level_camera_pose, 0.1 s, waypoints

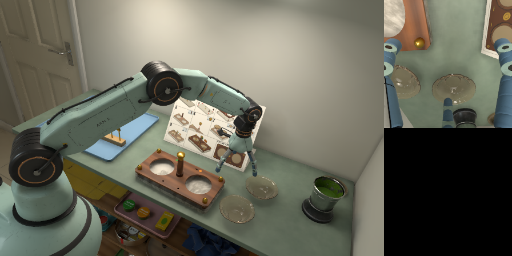R 230 723 823, -1 100 0, 90 0 44, 142, tips 0 -82 146, 71 41 147, -71 41 147. Base. Camera 831, 4 56 83, 100 -7 0
R557681456499600500590500544142t500500500i500500500m500500500 B500500500

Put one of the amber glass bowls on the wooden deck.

Rt500501500i500501500 B500452500
